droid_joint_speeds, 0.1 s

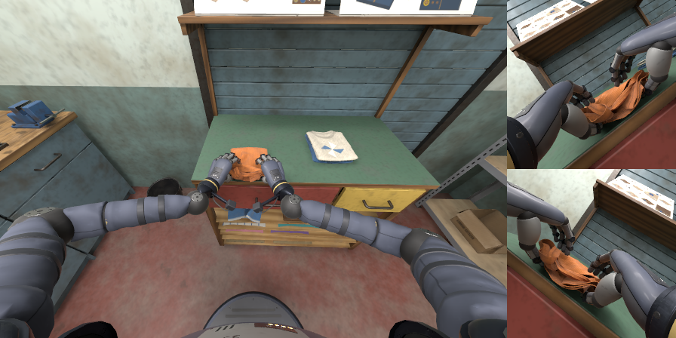R joints 42 35 -75 106 -38 -47 92, 591 -28 836, 70 28 -66, 63 21 75, 40, tips 15 19 124, 21 74 125, 4 76 125, -12 74 122, -27 76 110. L joints 57 44 -92 107 -40 -45 110, 596 72 837, 67 -32 -67, -63 24 -74, 43, tips 15 -19 124, 21 -75 125, 4 -77 125, -12 -76 122, -27 -77 109. Torso joints 622. Base. Head 0 47. Camera 130 0 1333, 68 0 -73, 0 -100 0

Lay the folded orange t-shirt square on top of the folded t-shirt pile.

[-0.02, -0.01, 0.00, -0.01, 0.02, 0.00, 0.00, 0.64, 0.005, 0.017, 0.000, 0.000, -0.019, 0.000, 0.000, -0.017, -0.001, 0.000, 0.000, 0.000, 0.000, 0.000, 0.000, 0.03, 0.00, -0.01, 0.00, 0.12, 0.02, -0.04, 0.61, 0.000, -0.044, -0.010, 0.000, 0.014, -0.005, 0.000, 0.000, 0.000, 0.000, 0.021, 0.000, 0.000, 0.016, 0.000, 0.000, 0.000, 0.000, 0.00, 0.00, 0.00]
